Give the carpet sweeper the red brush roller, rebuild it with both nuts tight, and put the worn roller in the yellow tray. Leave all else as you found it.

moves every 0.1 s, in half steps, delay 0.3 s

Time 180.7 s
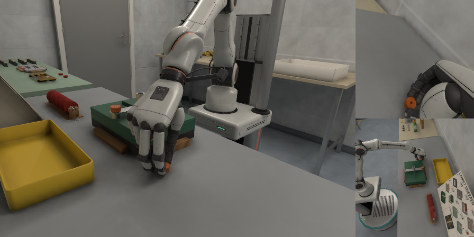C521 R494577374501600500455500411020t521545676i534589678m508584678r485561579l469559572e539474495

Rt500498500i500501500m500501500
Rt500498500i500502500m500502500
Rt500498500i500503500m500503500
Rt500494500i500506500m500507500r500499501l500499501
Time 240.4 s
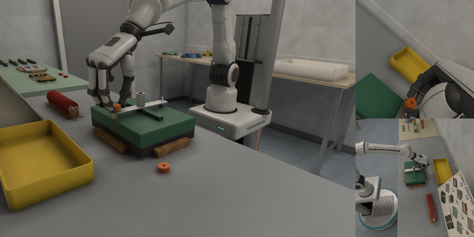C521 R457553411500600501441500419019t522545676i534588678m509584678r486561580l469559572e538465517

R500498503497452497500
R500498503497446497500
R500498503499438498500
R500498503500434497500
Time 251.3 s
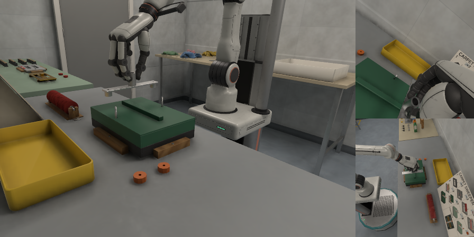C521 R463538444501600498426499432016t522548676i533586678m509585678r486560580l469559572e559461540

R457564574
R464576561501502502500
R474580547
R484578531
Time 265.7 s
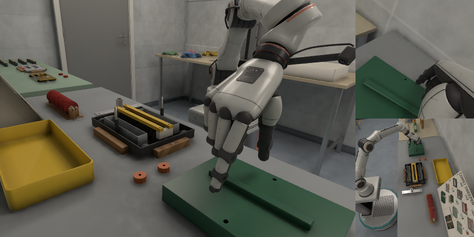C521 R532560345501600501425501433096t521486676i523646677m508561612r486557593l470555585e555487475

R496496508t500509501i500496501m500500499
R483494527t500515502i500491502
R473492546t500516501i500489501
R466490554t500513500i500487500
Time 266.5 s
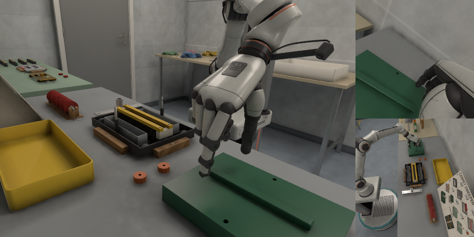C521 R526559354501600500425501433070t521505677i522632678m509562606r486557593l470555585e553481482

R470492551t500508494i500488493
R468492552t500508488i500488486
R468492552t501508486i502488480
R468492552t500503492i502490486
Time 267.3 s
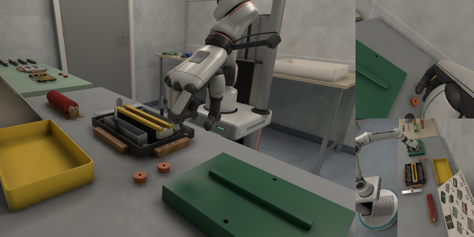C521 R511557378501600500426501433028t523530660i524597656m509562606r486557593l470555585e550468503

R470492551i500496500
R470492551i500498500
R468492552t500502500
R465492552t500503500
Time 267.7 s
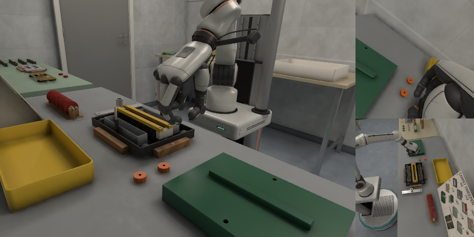C521 R505555387501600500425501433013t524541655i525589657m509561605r486557593l470555585e550466510

R467492551t500500499i500498499
R470492551t500503498i501496498m500500498r500500499l501501499
R468492552t500502500i500499500m500501500r500500501l501500500
R467492551t500504499i500497499m500501500r500500499l500500499
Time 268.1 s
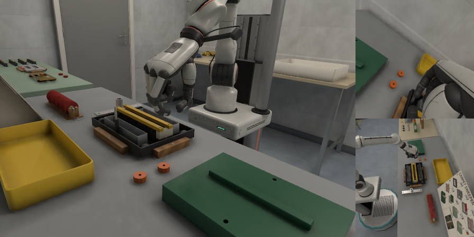C521 R497554398501600500426501433009t525544655i525588657m509561605r486557593l470555585e550464518

R468494550t500501501i500502501r499500500l500499500
R468494552i500501500m500500501l500500501
R468494552r500500501l500500501
R468496552
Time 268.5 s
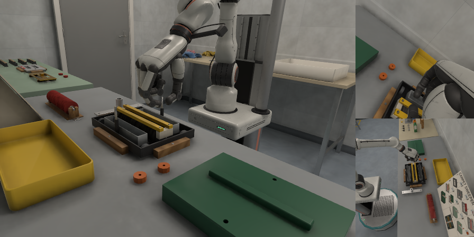C521 R489553410501600500426501433006t525547654i525586656m509562604r486557593l470555584e552462528

R470498548
R473502540
R478508533
R487518521
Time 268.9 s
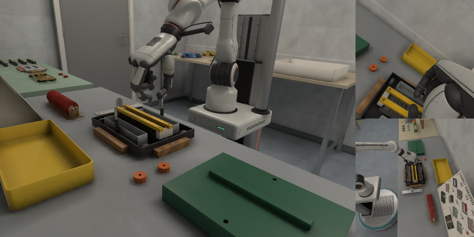C521 R483552420501600500426501433007t525546655i525587656m509562605r486557594l469555585e554461532

R493522511
R499516506
R500504503498500501500
hold
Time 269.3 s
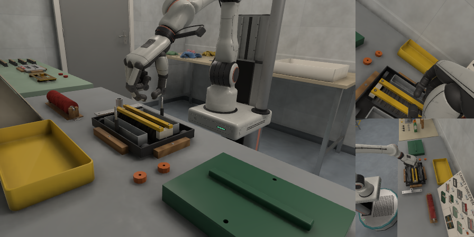C521 R479555426501600500426501433007t525546655i525587656m509562605r486557594l469555585e555461535

hold
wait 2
R503500500
hold
hold
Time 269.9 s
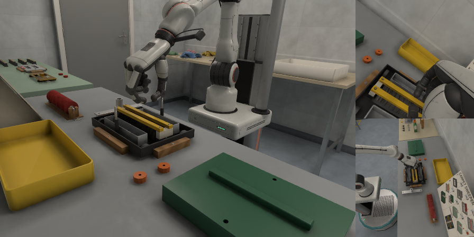C521 R479556426501600500426500433007t525546655i525587656m509562605r486557594l469555585e555461535

hold
R498518501
R498538501
R501550502
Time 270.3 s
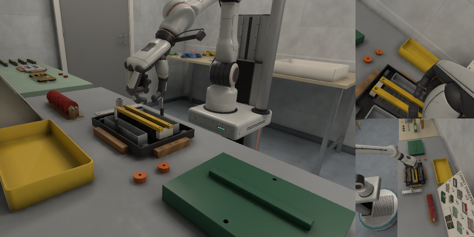C521 R479557426501600500426500433007t525546655i525587656m509562605r486557594l469555585e555461535

R501546502
R500536503
R500522503
R501512504i499501501
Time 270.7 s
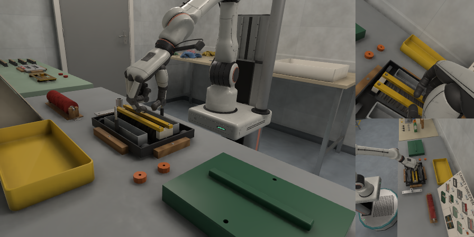C521 R479565426501600500426501433007t525546655i525587656m509562605r486557594l469555585e553461532

R503512503i499502502
hold
Ri499503503
Ri499503504
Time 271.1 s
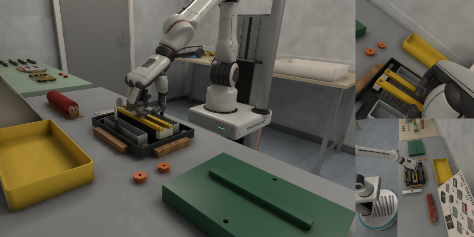C521 R479568426500600499426499433006t525546655i526585654m509562605r486557594l469555585e552462531

Rt500505500i500498503
Ri500498502
Rt500505500i500497501
Rt500504500i500497502
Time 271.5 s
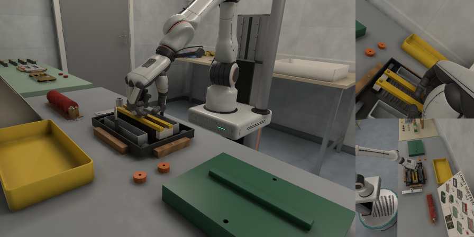C521 R479568425500600498426499433005t525546655i525585655m509562605r486557594l469555585e552462531

R501510504t500498500i500497502
Rt500501498i500500501r500500499l501500499
Rt500505497i500497498m500500496r500501496l501501497
Rt501510495i501495496r500500496l501501496
R503504503i501494497m500500495r500500496l501501496
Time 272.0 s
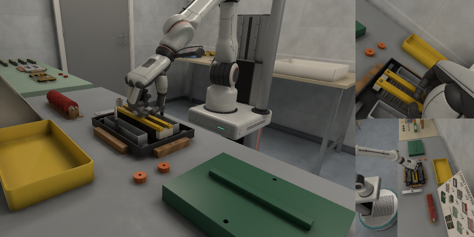C521 R479568425500600498426499433000t525551655i526581656m509562605r486557594l469555585e552462531

R500492503t501511496i501492497m500500495r500500496l501501496
R500472503r500500496
R501450502i502491496m500500496r500501496l500501497
R501438502m500500496r500501496l500501497
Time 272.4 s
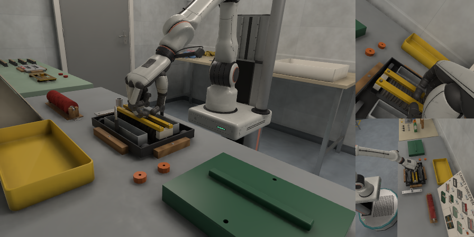C521 R479568426500600499426499433000t525551654i526581655m509562601r486557590l470556581e552462531

R500436500
R498450501m500500496r499501496l500501497
R500474503
Rm500501497r499501497l500501497
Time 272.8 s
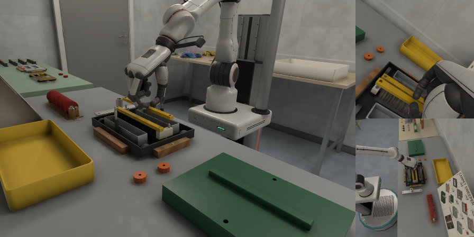C521 R479559426501600499425500433000t524552655i526581656m509562595r486558584l470558576e554461534

Ri501490495m500502498r500502498
hold
R522500489
R563502469
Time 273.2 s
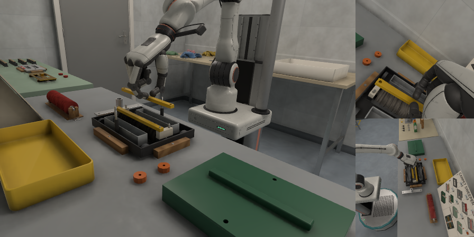C521 R479553426501600499426500433000t524552655i526581656m509562591r486559580l469559573e555461536

R594504456
R601506453
R598510453498500501500
R598516453
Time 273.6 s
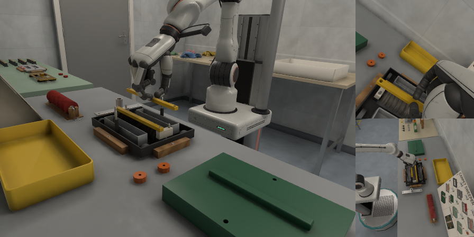C521 R485553423501600500425500433000t524552655i526581656m509564590r486560579l469559572e556461536

R600518451499502498500
R598520453
R597520454
R595520455
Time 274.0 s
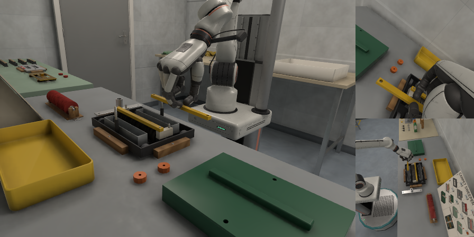C521 R507556412499600499425499434000t524552655i526581656m509564590r486560579l469559572e556461534

R597522454499500498500
R595526452
R591536456
R583548460499500498500
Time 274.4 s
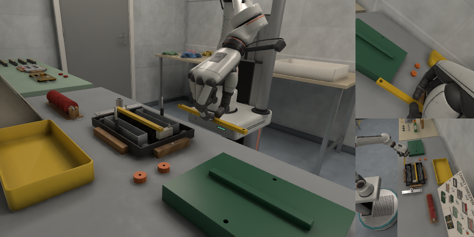C521 R529560401499600499424498435000t524552655i526581656m509564590r486560579l469559572e556462526

R564560471
R538564484
R516556494
R503540500497500497500
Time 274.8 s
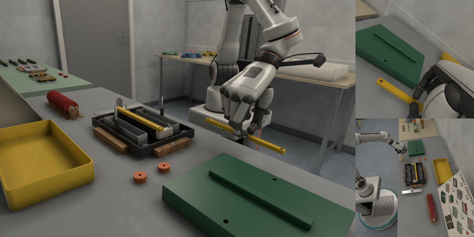C521 R549568391498600499424498435000t524552655i526581656m509564590r486560579l469559572e559465513

R497522503
R497508503
hold
hold
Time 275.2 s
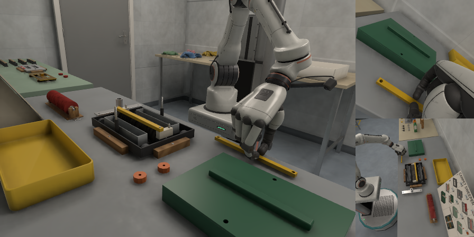C521 R555581389499600498424498436000t524552655i526581656m509564590r486560579l469559572e562467505

Rt501505498i501495497
Rt500501500i500499500
Rt500499500i500501500
Rt500498500i500502500
Rt500497500i500503500
Rt500496500i499503500
Rt500496500i499504500m500499504r500499502l500499502
